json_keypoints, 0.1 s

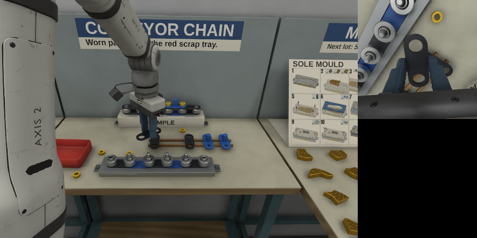R 487 -99 91, 1 -1 -100, 74 67 0, 31. Camera -73 -183 457, 87 -1 -50, 0 -100 2
{"arm": {"points": [486.0, -98.5, 210.6, 467.9, -116.3, 90.6, 506.0, -82.1, 90.7]}}

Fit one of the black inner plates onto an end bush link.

{"arm": {"points": [458.2, -67.4, 210.4, 436.2, -77.1, 90.5, 479.5, -57.4, 90.4]}}
